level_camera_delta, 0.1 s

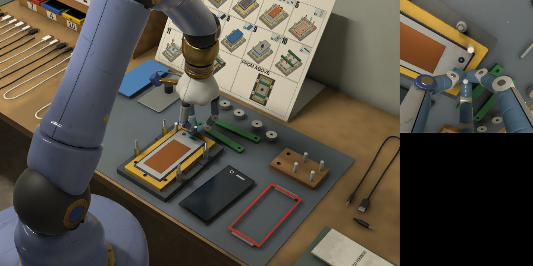R 7 819 977, -3 100 1, 62 2 79, 4, tips 0 -10 146, 7 5 147, -10 5 146. Base. Camera 865, 1 65 76, 100 -2 0

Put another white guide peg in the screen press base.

R500500500500500500501t500499500i501500500m500501500 B500500500
